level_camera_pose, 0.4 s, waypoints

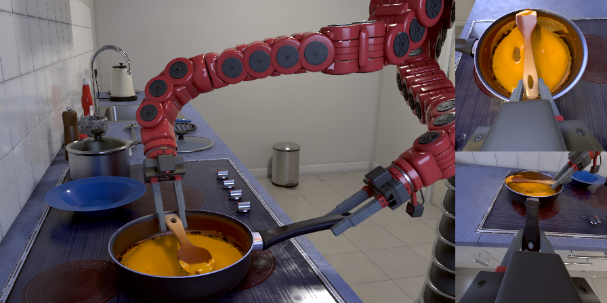R 197 337 724, -83 53 -15, -18 0 98, 33. L -106 355 757, 21 77 -60, -94 0 -33, 29. Camera 1315, 0 26 96, 100 0 0
R549584431417553485482500598033 L473589439521577440406500467029

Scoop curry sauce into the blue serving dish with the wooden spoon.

R549584431417553485482500598028 L476581442515561422402499481000
